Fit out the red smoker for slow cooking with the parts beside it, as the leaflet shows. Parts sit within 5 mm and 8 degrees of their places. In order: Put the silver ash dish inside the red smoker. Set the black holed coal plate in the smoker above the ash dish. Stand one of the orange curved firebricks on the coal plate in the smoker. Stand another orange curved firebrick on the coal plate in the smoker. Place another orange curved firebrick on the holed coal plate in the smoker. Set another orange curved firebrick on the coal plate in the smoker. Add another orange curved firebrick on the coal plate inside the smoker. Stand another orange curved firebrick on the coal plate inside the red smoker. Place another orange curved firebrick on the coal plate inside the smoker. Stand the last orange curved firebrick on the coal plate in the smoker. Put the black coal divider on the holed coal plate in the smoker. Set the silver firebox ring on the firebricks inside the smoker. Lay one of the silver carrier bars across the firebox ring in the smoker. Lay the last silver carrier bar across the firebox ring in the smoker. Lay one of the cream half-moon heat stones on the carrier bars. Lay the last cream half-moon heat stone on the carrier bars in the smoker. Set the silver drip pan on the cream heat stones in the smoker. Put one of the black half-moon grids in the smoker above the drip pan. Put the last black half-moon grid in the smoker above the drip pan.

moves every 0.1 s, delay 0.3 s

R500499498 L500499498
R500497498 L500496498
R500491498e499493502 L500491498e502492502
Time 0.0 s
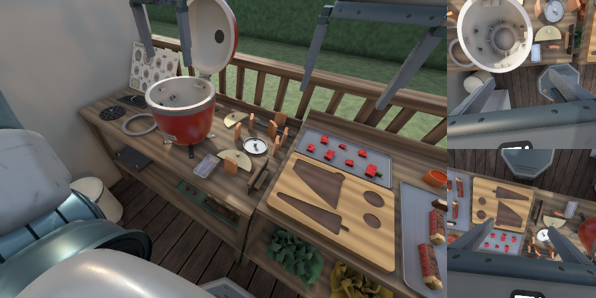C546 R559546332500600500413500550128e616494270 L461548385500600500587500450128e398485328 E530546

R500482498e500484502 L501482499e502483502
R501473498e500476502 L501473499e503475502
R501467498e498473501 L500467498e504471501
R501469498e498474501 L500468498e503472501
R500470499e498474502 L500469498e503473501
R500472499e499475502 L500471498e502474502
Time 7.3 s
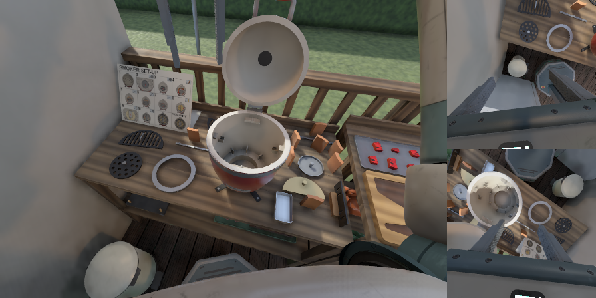C552 R490549347500600500401500483064e571494336 L372546326500600500599500517128e360483242 E491552

R572544500e567535491
R572545500500498500500e567537486
R572545500500497500500e566538481
R571547500500496500500e563540477
R570548501499496499500e560541474
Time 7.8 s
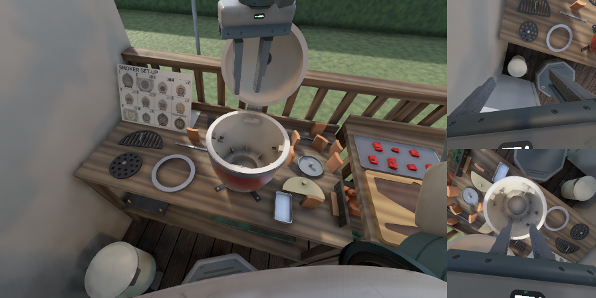C552 R518568347500600500401500483039e599506335 L372545326500600500599500517128e359483242 E491552

R568550503499496499500e556541471
R567551504500495499500
R565553505
R563555506500496500500
R560557508
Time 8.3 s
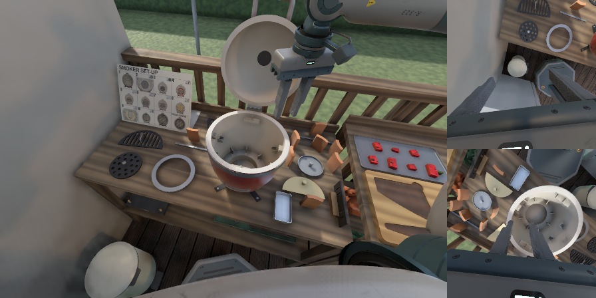C552 R548588349500600499403500478039e626523325 L372545327500600500599500517128e359483242 E491552

R558560510e529530468
R554563513501500499500
R550565515
R547567516
R545568516
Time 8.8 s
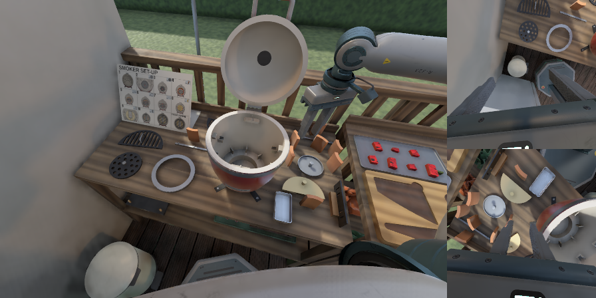C552 R574613352499600499404499473039e645540309 L372545327500600500599500517128e359483242 E491552

R543569516
R539568515e501520498
R532563513e497517504
R525556511e495514507
R517545509
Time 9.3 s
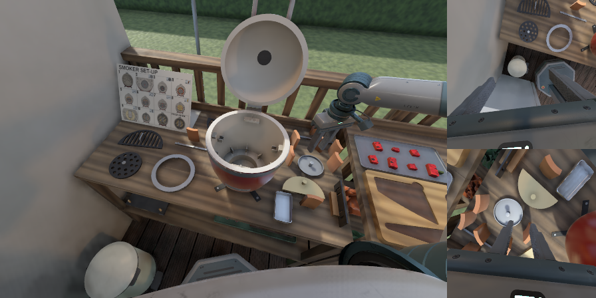C552 R593642359500600499404500473039e651550302 L372545327500600500599500517128e359483242 E491552

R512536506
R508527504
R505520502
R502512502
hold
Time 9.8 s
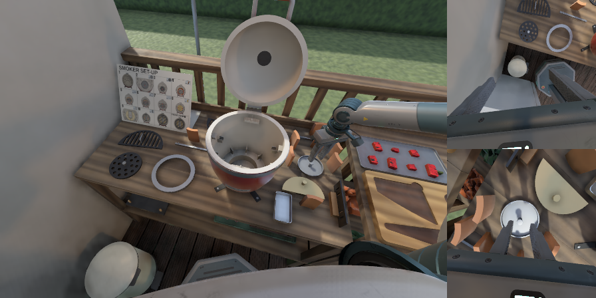C552 R603665364500600499404500474039e649557303 L372546327500600500599500517128e359483242 E491552

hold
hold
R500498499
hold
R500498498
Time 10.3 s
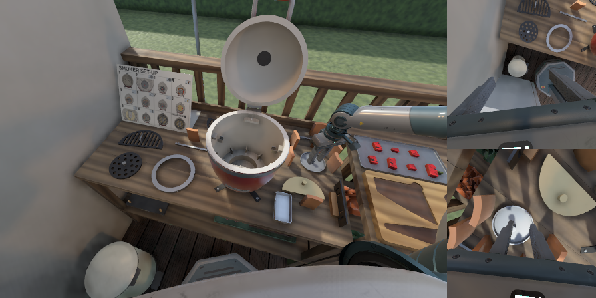C552 R604669364500600500404500474039e648560305 L372545327500600500599500517128e359483242 E491552

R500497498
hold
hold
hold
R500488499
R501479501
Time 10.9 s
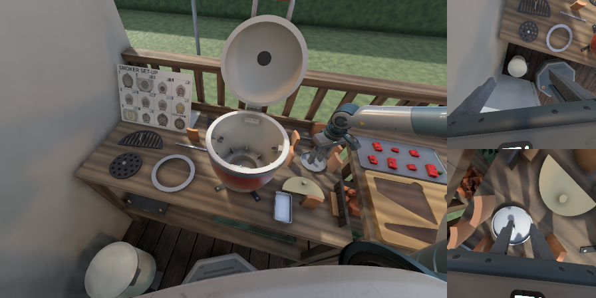C552 R604668364500600500404500474039e648559304 L372545327500600500599500517128e359483242 E491552

R506477507
R511486512
R513500514
R511511512
R507517507
R504517504
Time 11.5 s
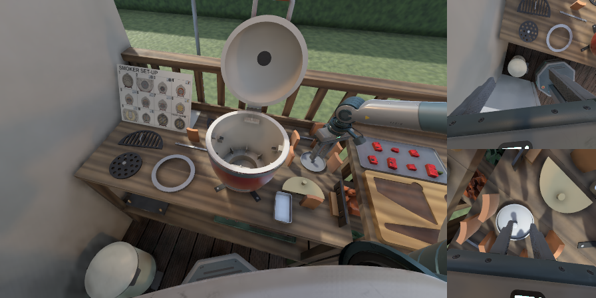C552 R606662366500600500404500474039e649558303 L372545327500600500599500517128e359483242 E491552

R502511500
R500505499
hold
hold
hold
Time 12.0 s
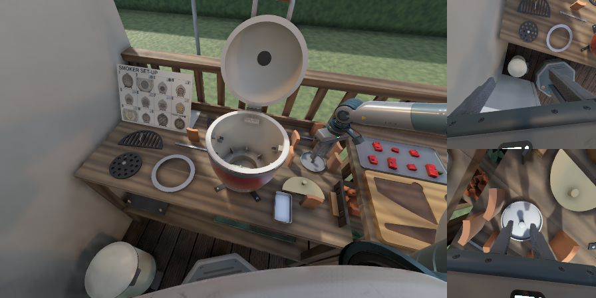C552 R609668369500600500404500474039e647560306 L372545327500600500599500517128e359483242 E491552

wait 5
R500506499
R500513499500499501500
R499519499e493505509
R499519499e493505509
R499516499
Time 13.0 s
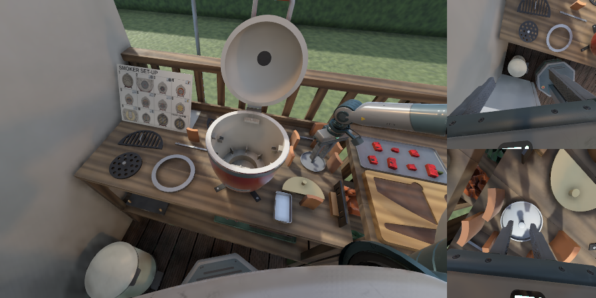C552 R609669370500600500404500474039e647560306 L372545327500600500599500517128e359483242 E491552

R500513499
R500508499
hold
hold
hold
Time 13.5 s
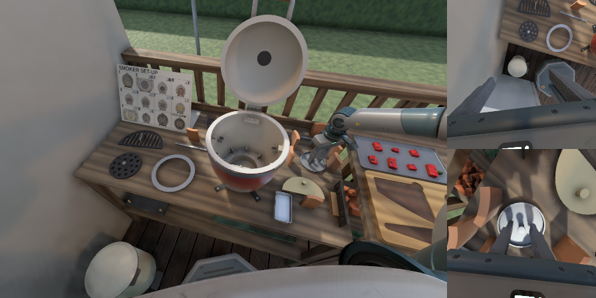C552 R608677369499600500404499473039e645562308 L372546327500600500599500517128e359483242 E491552

R500499499500500500461
hold
hold
hold
R500497499
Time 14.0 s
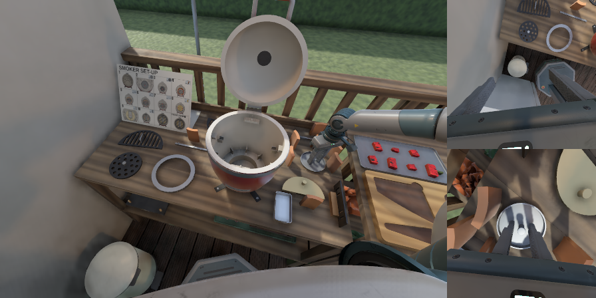C552 R608678370499600500404499473018e645563309 L372545327500600500599500517128e359483242 E491552

R500487499
R498473499
R491455499
R482442499
R474431499
R468426499
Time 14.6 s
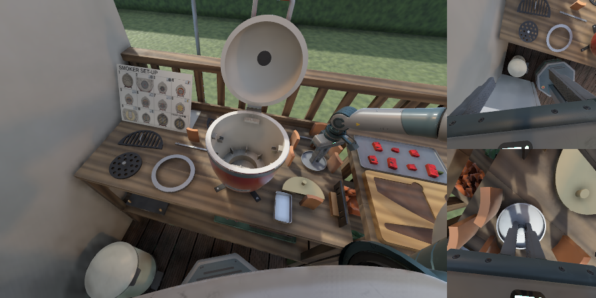C552 R608675369499600500404499473017e646562307 L372545327500600500599500517128e359483242 E491552

R465424497e499475504
R463424493e496474506
R462424490e494474508
R461424488e492475510
R459425487e489475513
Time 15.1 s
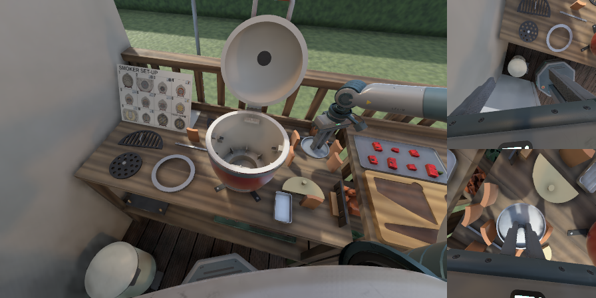C552 R598647369499600500404499473017e648553305 L372545327500600500599500517128e359483242 E491552

R457427486e485473517
R451432485e480472522
R444440483e474471527
R434454482e466473534
R427469481e458475539
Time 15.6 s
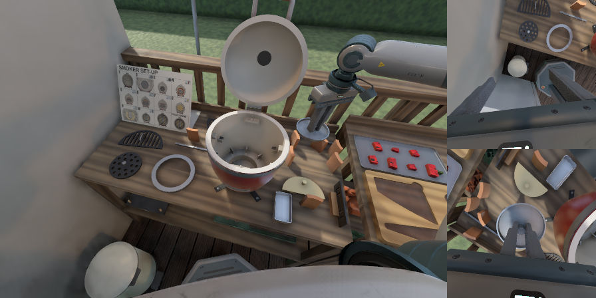C552 R581616365499600500404500473017e645542309 L372545327500600500599500517128e359483242 E491552

R423489481e452482543
R422508481e448491544
R427528483e446502543
R433543485
R445557488
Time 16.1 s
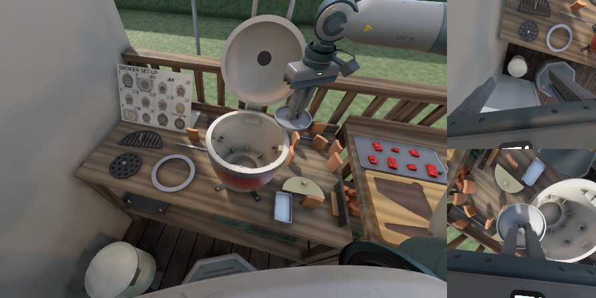C552 R554598358500600500404500473017e631530323 L372545327500600500599500517128e359483242 E491552

R457568490
R470576492e469542522
R481578495e475544516
R490572497
R496563498
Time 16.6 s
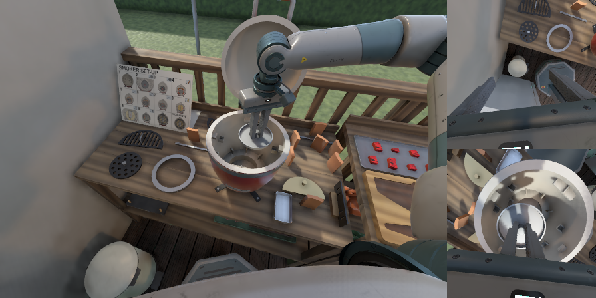C552 R527616352500600500404500473017e610536339 L372546326500600500599500517128e360483242 E491552

R500550498
R501539499
R502529500
R501522500
R501513499
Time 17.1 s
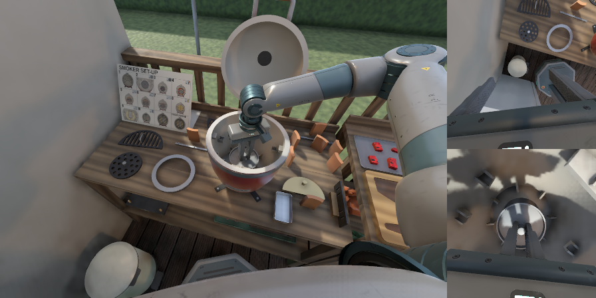C552 R521646351500600499404499473017e602553343 L372546326500600500599500517128e359483242 E491552

R501505499
hold
hold
hold
hold
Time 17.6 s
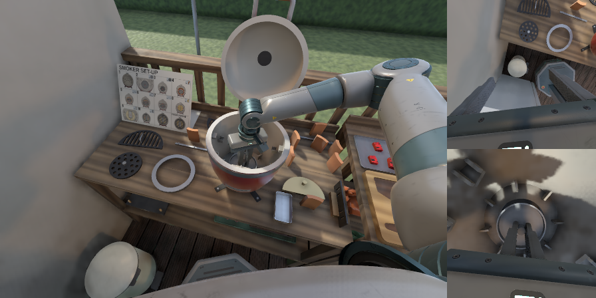C552 R521655351499600500404499473017e602559343 L372546326500600500599500517128e359483242 E491552

hold
R502499499
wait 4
R501500498
R501503497
R501507497
R500511498
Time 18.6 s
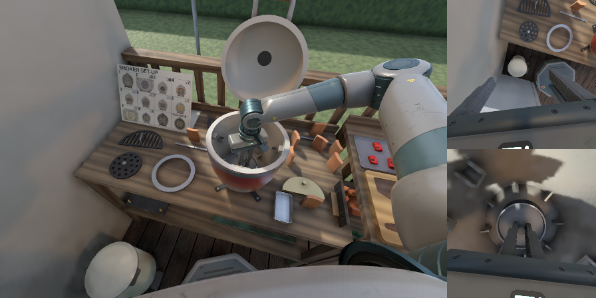C552 R522655351499600500404499473017e602559343 L372546326500600500599500517128e359483242 E491552

R500514499
R500515499
R501515499
R501515500e496506501
R501515500
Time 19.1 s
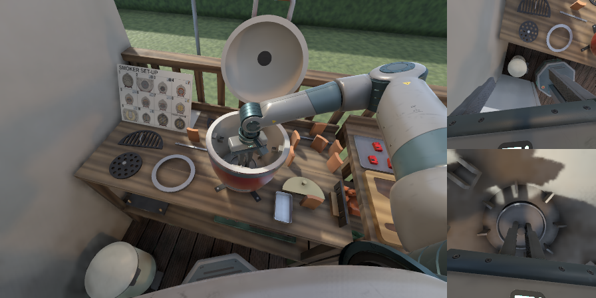C552 R522658350499600500404499473017e601561343 L372546326500600500599500517128e359483242 E491552

R501514499
R500509498
hold
hold
hold
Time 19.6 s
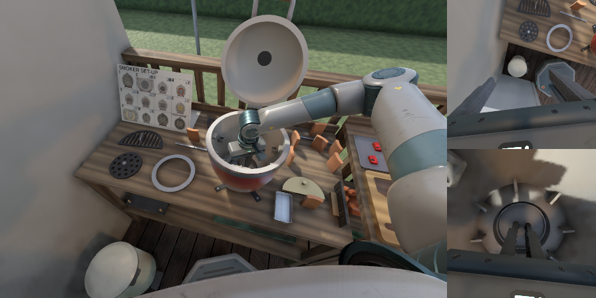C552 R522665350499600500404499473017e600565343 L372546326500600500599500517128e359483242 E491552

L499499498
L496500495500499500500
L491501491
L486502486500498501500
L480504481500497501500
L475507475500496501500e490510479
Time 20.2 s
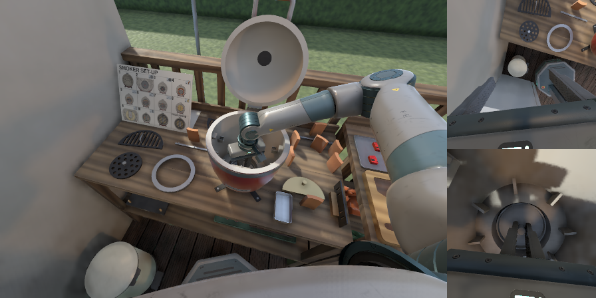C552 R522667350499600500404499473017e600566343 L371546326500600500599500517128e359484241 E491552

L471510471500496501500
L470513468500495501500
L469517465499495501500e484522471
L469522463499496500500e483525469
L470527462499496500500
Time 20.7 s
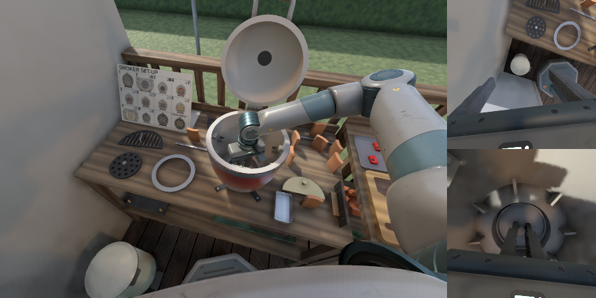C552 R522666350499600500404499473017e600565344 L361549317499600500598501522128e355488233 E491552

L473532462499497499500
L478536464498498499500
L483540467498499498500e483543477
L489543472498501498500e485543481
L495546477498502498500e485547486
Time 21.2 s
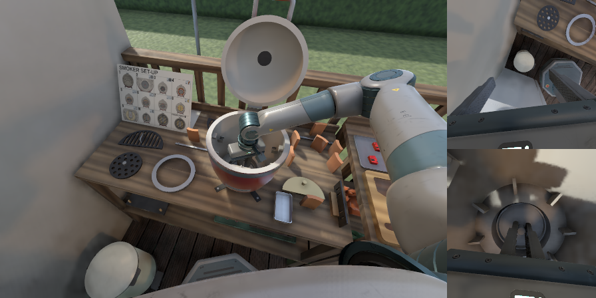C552 R522667350499600500404499473017e600566344 L348560302500600500596500528128e347501219 E491552

L501547483498504498500e486549491
R501500500 L506547489498505498500e487551498
L511546495499507498500e488553503
L516543500499508499500e489554509
L520540506500509499500e491551514
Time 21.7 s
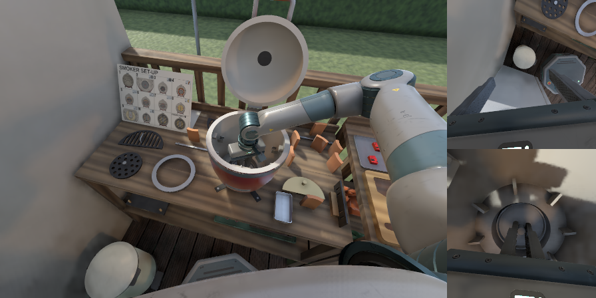C552 R522667350499600500404499473017e600566344 L344580292504600497597497525128e339522209 E491552

L523536510500510500500e493550520
L525532514501511500500e495548524
Re499501501 L526527516501511501500e496544526
L526522518502511501500e498538527
L526518519502511502500e499533528
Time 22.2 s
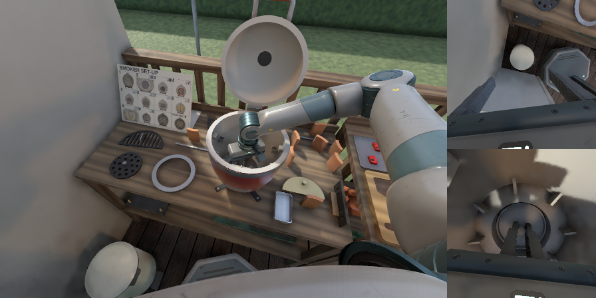C552 R522667350499600500404499473017e600566344 L351598294505600496599496513128e335542212 E491552

L526514519502510502500e500528529
L523511517502509502500
L520507514502507502500
L516505511502506502500
L512503508502505501500e502510514
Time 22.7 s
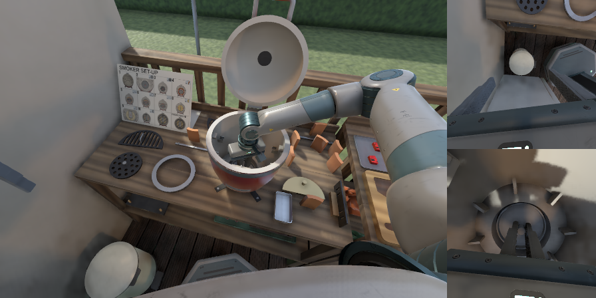C552 R522667350499600500404499473017e600565344 L361607302502600498600498497128e334557223 E491552

L508502506e501506509
L505500503e501503507
Le500501504
hold
hold
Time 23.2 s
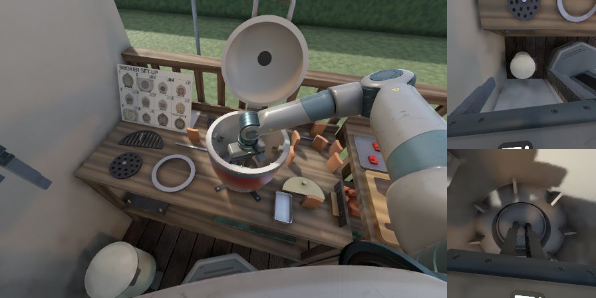C552 R522667350499600500404499473017e600566344 L366609306500600500599500489128e335563229 E491552

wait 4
L502498498
hold
L502498498
hold
hold
